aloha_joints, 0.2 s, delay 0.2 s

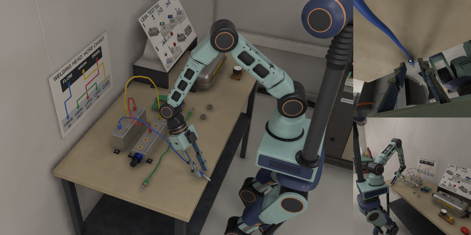R joints -15 43 8 111 17 55 23, 302 202 33, -53 13 -83, -25 -97 0, 36. Torso joints 369. Base. Camera -39 1266 1204, 30 -72 -63, -92 -39 0
[-0.258, 0.745, 0.138, 1.946, 0.292, 0.961, 0.407, 0.26, 0.369, 0.000, 0.000, 0.000]

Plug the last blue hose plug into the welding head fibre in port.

[-0.264, 0.747, 0.134, 1.947, 0.288, 0.955, 0.414, 0.00, 0.369, 0.000, 0.000, 0.000]
